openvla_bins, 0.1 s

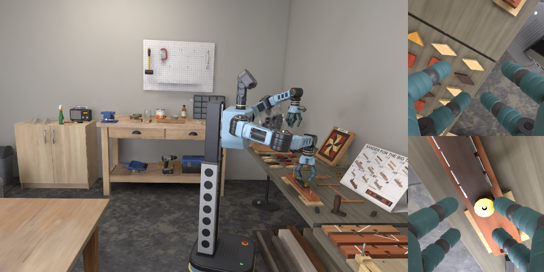R 580 238 1621, -4 98 22, 93 11 -36, 33, tips 19 -25 131, 19 25 131, -19 25 131, -19 -25 131. L 614 -77 1952, -4 98 20, -84 8 -54, 48, tips 19 32 131, 19 -32 131, -19 -13 131, -19 12 131. Base. Camera 660, 4 -98 -21

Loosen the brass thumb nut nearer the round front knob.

128 129 126 128 135 129 76 128 128 128 128 128 128 128 128 128 128 128 128 128 128 128 128 128 128 110 128 128 128 128 128 128 128 128 128 128 128 128 128 128 128
